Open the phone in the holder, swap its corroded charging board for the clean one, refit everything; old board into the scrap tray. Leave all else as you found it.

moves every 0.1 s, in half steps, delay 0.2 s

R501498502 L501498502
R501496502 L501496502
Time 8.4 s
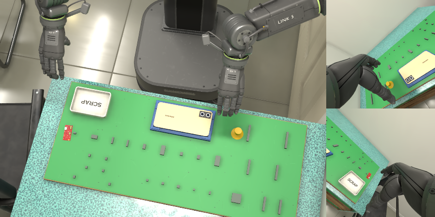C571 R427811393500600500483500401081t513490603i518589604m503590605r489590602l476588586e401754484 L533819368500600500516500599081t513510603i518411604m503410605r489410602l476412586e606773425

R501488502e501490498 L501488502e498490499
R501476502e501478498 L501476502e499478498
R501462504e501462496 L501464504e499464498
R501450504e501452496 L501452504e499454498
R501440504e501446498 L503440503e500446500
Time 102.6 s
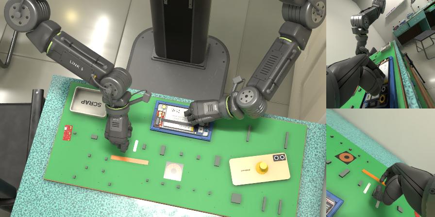C571 R472851350514599494478498403000t515530588i516548590m505537561r492534555l482533549e409794417 L513857369461592507592538509000t517463567i514458605m505464563r492466555l481467550e590810425

R579506562
R557520543501500502500
R533532526501500502500
R512528510
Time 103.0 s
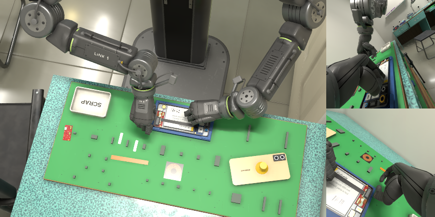C571 R487852362513599495477498403004t515527590i515551592m505537562r492534556l483533550e418799417 L513857369461592507592538509000t517463567i514458605m505464563r492466555l481467550e590810425

hold
hold
hold
hold
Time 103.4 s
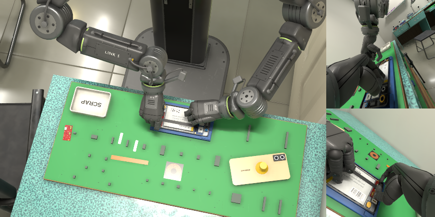C571 R490856364512599495477498403004t515527590i515551592m505537562r492534556l483533550e420801418 L513857369461592507592538509000t517463567i514457605m505464563r492466555l481467550e590810425

R500510500500498500500 Li499491501
R504520500 Li499491501
R504526500 Li499491501
R503522501
Li498492501
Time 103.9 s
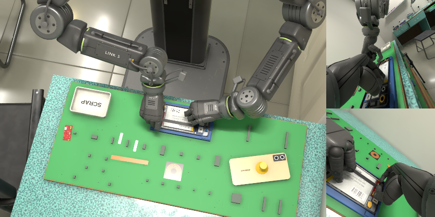C571 R491858364512599495478498402004t515527590i515551592m505537562r492534556l483533550e421802418 L513857369461592507592538509000t517463567i514457605m505464563r492466555l481467550e590810425

hold
hold
Rt500506500i500495500
hold
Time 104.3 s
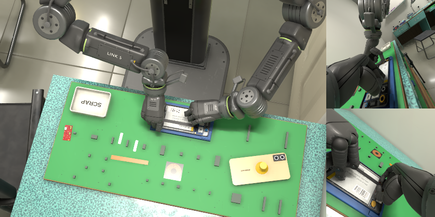C571 R491860364512599495478498402004t515527590i515551592m505537562r492534556l483533550e422802419 L513857369461592507592538509000t517463567i514457605m505464563r492466555l481467550e590810425

Ri500495500
Rt500499500
Rt500503497i501496497m500500499r500500499
Rm500500498r500500498l500500499
Rt501505498i501496498m500500498l500500498
Rm500500498r500500498
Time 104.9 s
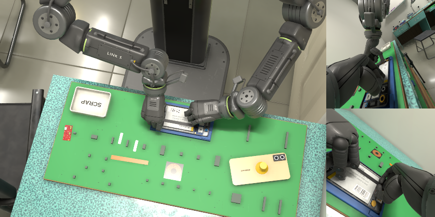C571 R491860364512599495478498402000t515529590i516547591m505537561r492534555l482533549e422802419 L513857369461592507592538509000t517463567i514457605m505464563r492466555l481467550e590810425

Rt501506498i501495498m500500498r500500498l500500498
Rt500507497i501494497m500500498r500500498
Li499492501
Rt501508496i501493496m500500498r500501498l500501498 Li499492501
Li499492501
Rt501509495i501492495m500500498r500501498
hold
Rt501511495i502490495m500500498r500501498l500500499 Li499493501
hold
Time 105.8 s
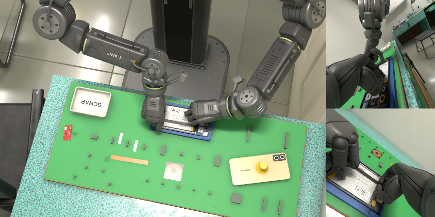C571 R491860364512599495478498402000t515530591i515547592m506537556r492535549l482534545e422802419 L513857369461592507592538509000t517463567i514457605m505464563r492466555l481467550e590810425

Rt501512494i502489494m500501498l500501499
R498500501t501513493i502489493l500501499
R498498501t501513492i502488492r499500499
hold
Li498492501
R498496501 Li498492501
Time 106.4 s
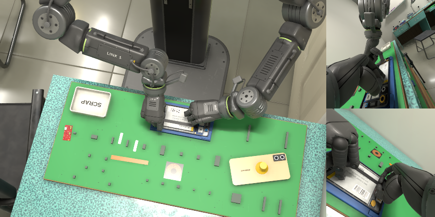C571 R491860364512599495478498402000t515530591i516547592m506538554r491536548l482535544e421802419 L513857369461592507592538509000t517463567i514458605m505464563r492466555l481467550e590810425

Li498492501
R497494499t502514492m500500499r500501499l500500499
hold
R498496501
R498496501
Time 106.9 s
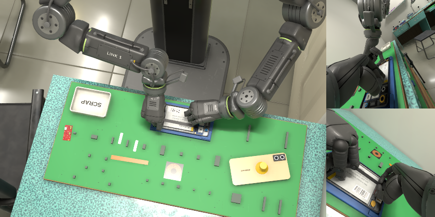C571 R491859364512599495478498402000t515530591i516547592m506538554r491536548l481535543e421802418 L513857369461592507592538509000t517463567i514458605m505464563r492466555l481467550e590810425

R498496501
R498496501
hold
R498498501
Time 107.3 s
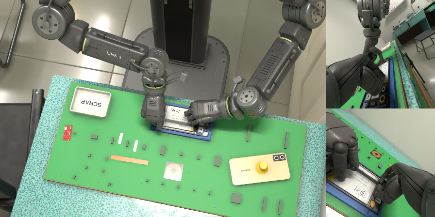C571 R491858364512599495478498402000t515530591i516547592m506538553r491536547l481535543e421802418 L513857369461592507592538509000t517463567i514458605m505464563r492466555l481467550e590810425

hold
hold
R498492501
R495486498
R479484484e484484491
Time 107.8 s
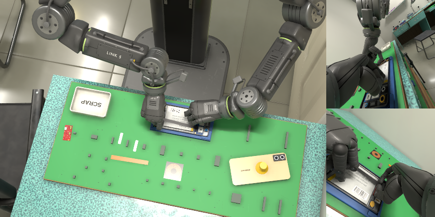C571 R491858364512599495478498402000t515530591i516547592m506538553r491536547l481535543e421802418 L513857369461592507592538509000t517463567i514458605m505464563r492466555l481467550e590810425

R460488466499500498500e473478491
R437494445e462472491
R419498432499500496500e457470495
R409498423
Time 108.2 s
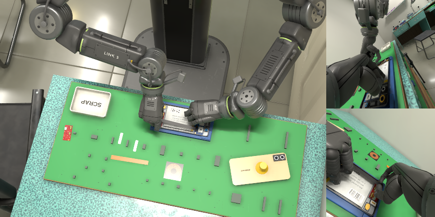C571 R487856361513599495478498402000t515530591i516547592m506538553r491536547l481535543e417799417 L513857369461592507592538509000t517463567i514457605m505464563r492466555l481467550e590810425

R405498418499500496500
R403500417
R405500418499500496500 L496508500
R409500421499500496500 L496498500
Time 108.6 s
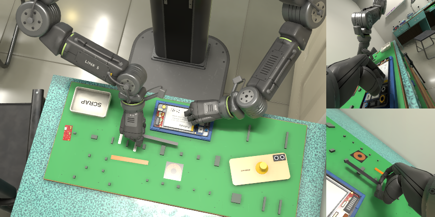C571 R473856348514599495478498402000t515530591i516547592m506538553r491536547l481535543e411794416 L513857369461592507592538509000t517463567i514458605m505464563r492466555l481467550e590810425

R415504427e488472485 L493486498
R429518441 L479478491
R449532461 L465478481i499497500
R473540480 L452492475i501504499
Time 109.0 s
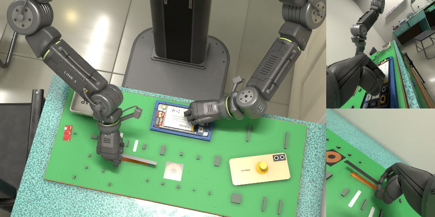C571 R460856336516599495478499402000t515530591i516547592m506538553r491536547l481535543e409790415 L512857368462592507592538509000t517463567i514455606m505464563r492466555l481467550e590810425

R489538493 L450508474i501505499
R498526501 L463524480
R499512503499500498500 L479528491i500501500
L493522498i500501500
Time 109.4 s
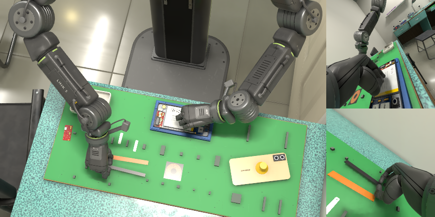C571 R453863330516599495478499402000t515530591i516547592m506538553r491536547l481535543e412791413 L505855364462592507592537509000t517463567i514459605m505464563r492466555l481467550e583812420

hold
hold
hold
Li500499500
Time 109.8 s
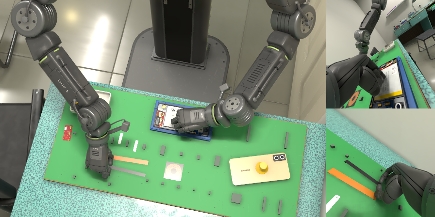C571 R453863331517598495478498402000t515530591i516547592m506538553r491536547l481535543e412791414 L503857363461592507592538509000t517463567i515460604m505464563r492466555l481467550e582812419

hold
Rt501507496i501493496 L500518500
Rt499500500i500499500 Li499498501
Rt500499500i500501500 Li499497501
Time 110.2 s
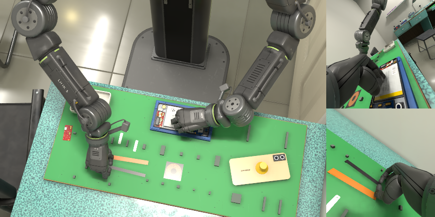C571 R453863330517598495478498402000t515530591i516547592m506538553r491536547l481535543e412791414 L503857363461592507592538509000t517463567i515460604m505464563r492466555l481467550e582813419

Rt500498500i500502500
Rt500497500i500503500 Li499499500
Rt500496500i500504500 Li499498501
Rt500494500i499505500m500499503r500498502l501499502
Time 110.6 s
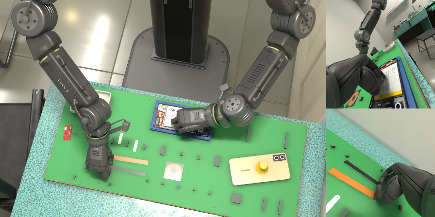C571 R453863331517598495478498402002t515529591i516549592m506538553r491536547l481535543e412791414 L503857363461592507592538509000t517463567i515461604m505464563r492466555l481467550e582813419

Rt500494500m500499506r500499502l501498503 L500516500
Rt500497500m500499506r500498505l501498505
Rt499500500m500500505r500500504l500499503
R499498498m500500504r500500503 Li499497501
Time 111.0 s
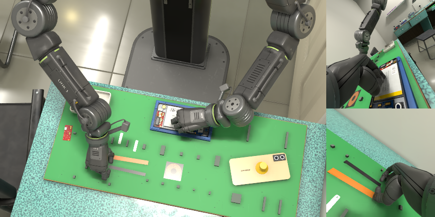C571 R453863331517598495478498402010t515523590i515553592m506536558r491535550l482533546e412791414 L503857363461592507592538509000t517463567i515461604m505464563r492466555l481467550e582813419

R499496498r500500502l500500501
R499490498t500501500l501500501
R500484500r500500502l501500501
R500482500l500500501 Li499497501
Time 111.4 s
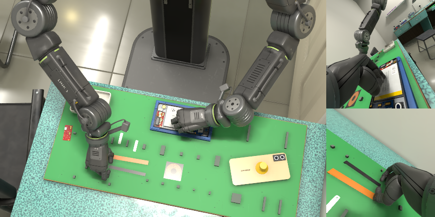C571 R453863330517598495478498402009t514524591i515554592m506536562r491534553l482533548e412791413 L503857363461592507592538509000t517463567i515460604m505464563r492466555l481467550e582813419

Rl500500501
Rl500500501
R499498498r500499501
hold
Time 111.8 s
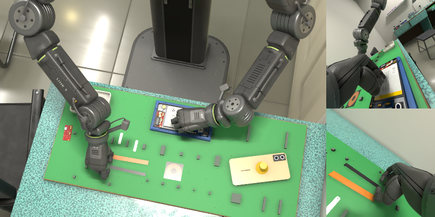C571 R453860331517598495478498402008t514525591i515554592m506536562r491534555l482533550e410790414 L503857363461592507592538509000t517463567i515460604m505464563r492466555l481467550e582813419

Li499496501
hold
hold
Li499495501
R499502498
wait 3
R499492498t500495500i499506500
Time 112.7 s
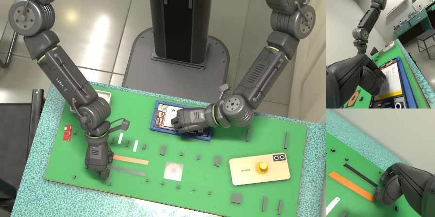C571 R453860330517598495478498402008t514525591i515554592m506536562r491534555l482533550e411790413 L503857363461592507592538509000t517463567i515461604m505464563r492466555l481467550e582813419

R501482502t499490501i498510499
R511472511
R527470526499500503500t499495500 Li499494502
R551478549e489504511
R569490570500500504500e497516516
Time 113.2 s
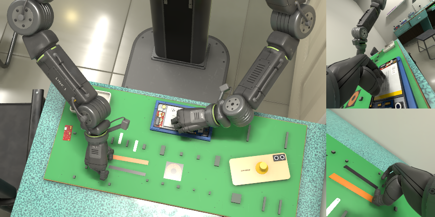C571 R454857331517598494478498402021t514516591i514563591m506536562r491534555l482533550e409789414 L503857363461592507592538509000t517463567i515461604m505464563r492466555l481467550e582813419

R581498585500500504500e506524517
R587502589e515530518
R587502589499500503500e521532516
R586502587499500503500e528534513
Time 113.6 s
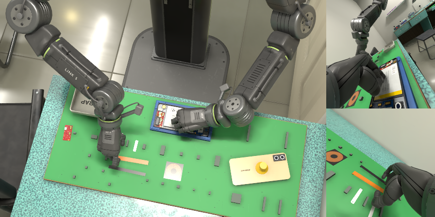C571 R464855341515599494478497402022t513516591i513564591m506536562r491534555l482533550e408791416 L503857363461592507592538509000t517463567i515460605m505464563r492466555l481467550e582813419

R577500580499500503500e531532510
R569502570499500503500e533530507
R553506555499500503500e530524506 Li498496501
R538510539
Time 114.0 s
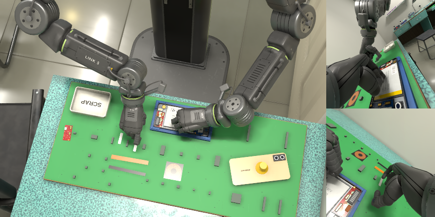C571 R478855356513599492478495403022t513516591i513564591m506536562r491534555l482533550e412797419 L503857363461592507592538509000t517463567i515460605m505464563r492466555l481467550e582812419

R521510522
hold
hold
Li499496501
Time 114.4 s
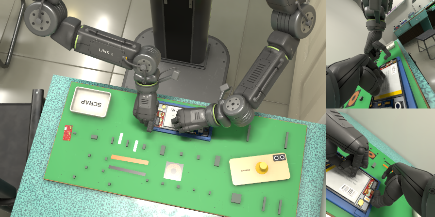C571 R486856364512599491478494403022t513516591i513564591m506536562r491534555l482533550e417801420 L503857363461592507592538509000t517463567i514459605m505464563r492466555l481467550e582812419

hold
hold
R500510500 Li499497500
R504518500501502502500
R504522500
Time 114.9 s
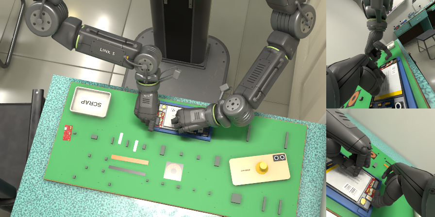C571 R486856364512599492478494403022t513516591i513564591m506536562r491534555l482533550e417801420 L503857363461592507592538509000t517463567i514459605m505464563r492466555l481467550e582812419

R502518499 Li499497501
Li499498501
R499508498
R499508498 Li499498501
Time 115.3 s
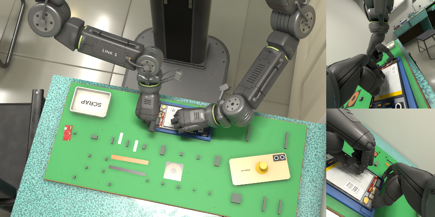C571 R487859365511599492477494403022t513516590i513564591m506536562r491534555l482533550e418802420 L503857363461592507592538509000t517463567i514459604m505464563r492466555l481467550e582812419

Rt501499501 Li499499501
hold
hold
Rt501504501i500495500 Li499499501
hold
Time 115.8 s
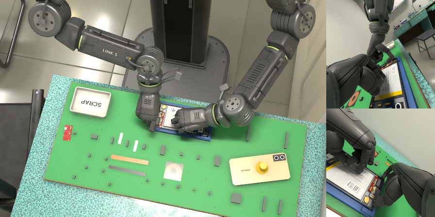C571 R487859365511599492477495403021t513516589i513564591m506536562r491534555l482533550e419802420 L503857363461592507592538509000t517463567i514459604m505464563r492466555l481467550e582812419

R499506496499500498500 Li499499500
Rt501503501i501497501 Li499498500
hold
Rt500502501
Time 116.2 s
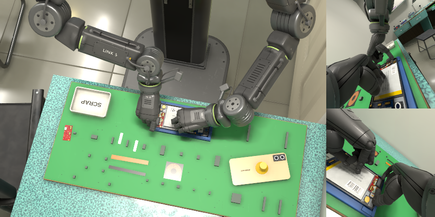C571 R487859365511599492477495403016t514519590i514559591m506536562r491534555l482533550e419802420 L503857363461592507592538509000t517463567i515460604m505464563r492466555l481467550e582813419

Rt500499500i500498499 Li499498501
Rt500503499i500494498m500500499r500500499l500500499
R500504500503500501500t500508498i501490496m500500497r500500497l501500498 Li499497501
Rt501511497i502489495 Li499497501
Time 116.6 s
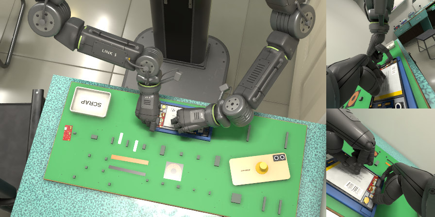C571 R487859364512599492477495403013t514521590i515557591m506536562r491534555l482533550e418802420 L503857363461592507592538509000t517463567i515461604m505464563r492466555l481467550e582812419

Rt500499502i499504502m500500501r500500501l500500501 Li499497501
Rt500495502r500500502
R499502496502500499500t500493503
R499502496506500498500i499504501
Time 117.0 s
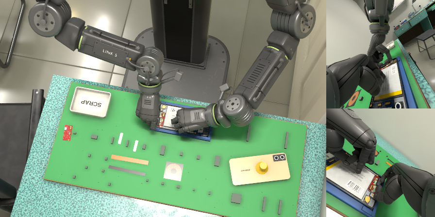C571 R487860365511599493477496403005t514526589i515551589m506536560r491533554l482533549e419802420 L503857363461592507592538509000t517463567i514460605m505464563r492466555l481467550e582812419

R499502496507500497500t500495502i499503501
R499502498507500497500i500503501
R497502499507500497500
R497502499508500499500t501497501i500503501
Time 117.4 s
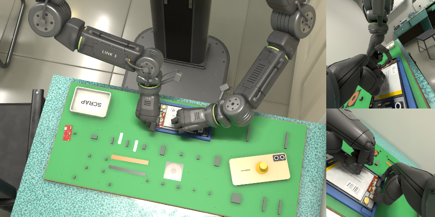C571 R487859364512599496477498403012t514522590i514556591m506536562r491534555l482533550e419802420 L503857363461592507592538509000t517463567i514460605m505464563r492466555l481467550e582812419

R497502499510500498500t501498501i499502501
R499502498510500498500
Rt500501500
Rt500502499
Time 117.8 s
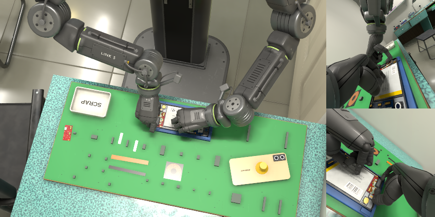C571 R487859365513599500477503403015t515519591i514557591m506536562r491534555l482533550e419801419 L503857363461592507592538509000t517463567i514460605m505464563r492466555l481467550e582812419

Rt499503499
Ri499502502
hold
hold
R497502499t500494500i499509501
